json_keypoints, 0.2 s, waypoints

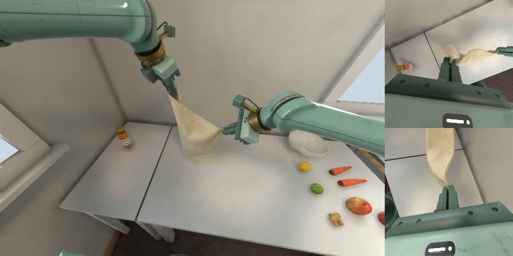R 492 -65 338, 42 52 -75, 90 -16 40, 3. L 531 138 468, 44 -14 -89, -56 -81 -15, 4. Base. Head 8 42. Camera 138 11 659, 74 10 -67, 14 -99 0
{"right": {"points": [441.8, -127.2, 427.6, 481.9, -63.4, 333.5, 502.5, -67.0, 342.6]}, "left": {"points": [478.1, 155.4, 574.5, 523.8, 128.7, 466.2, 537.2, 148.0, 469.7]}, "base": [0.0, 0.0, 0.000], "head": [0.138, 0.733]}

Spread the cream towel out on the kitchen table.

{"right": {"points": [446.4, -130.7, 434.6, 487.1, -71.3, 337.9, 508.6, -74.8, 347.7]}, "left": {"points": [480.3, 156.7, 566.3, 527.5, 130.7, 458.6, 536.6, 148.4, 460.2]}, "base": [0.2, 0.0, 0.000], "head": [0.140, 0.732]}
